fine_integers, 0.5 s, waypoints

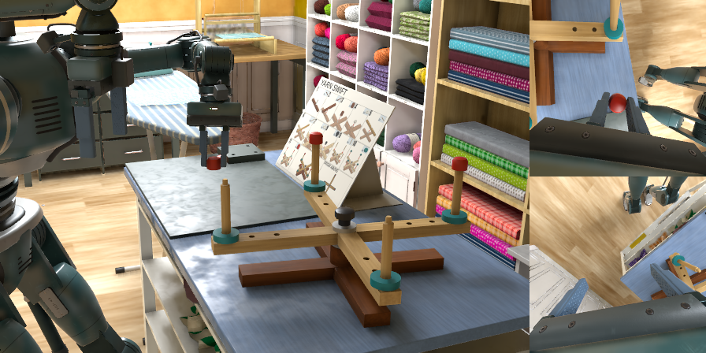R 353 -326 360, 0 0 -100, 0 100 0, 110. L 411 90 195, 3 -34 -94, -99 -13 1, 29. Base. Camera 744 -1241 634, -16 93 -33, 99 17 0
35320,-32550,35963,-4,31414,-5,11000,41076,8967,19479,21662,-18991,3711,2919,0,0,0

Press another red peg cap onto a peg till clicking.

35316,-32560,35994,-4,31413,11,11000,46358,-3174,24153,22037,-18639,3879,32,-4,6,3
